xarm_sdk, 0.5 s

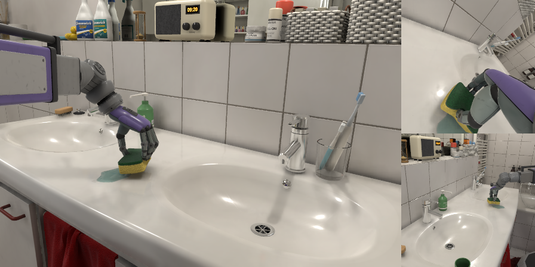R 330 529 890, 0 0 -100, 99 -10 0, 42, tips 16 16 123, 21 74 123, 3 73 123, -12 69 120, -28 69 108. Camera 371 -249 1162, 15 95 -27, 99 -15 3
arm.set_servo_cartesian([329.8, 529.3, 890.0, 179.9, -0.1, 84.1])
arm.set_gripper_position(388)
arm.move_thumb(15.5, 16.2, 122.5)
arm.move_index(21.2, 74.3, 123.1)
arm.move_middle(3.5, 73.1, 122.7)
arm.move_ring(-12.4, 69.0, 120.0)
arm.move_little(-27.9, 68.6, 107.8)

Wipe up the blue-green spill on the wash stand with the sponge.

arm.set_servo_cartesian([309.9, 530.7, 866.9, 179.9, 0.0, 84.2])
arm.set_gripper_position(257)
arm.move_thumb(14.8, 22.7, 121.6)
arm.move_index(21.2, 71.9, 123.0)
arm.move_middle(4.1, 71.0, 121.4)
arm.move_ring(-12.1, 66.4, 119.6)
arm.move_little(-27.8, 68.4, 107.8)
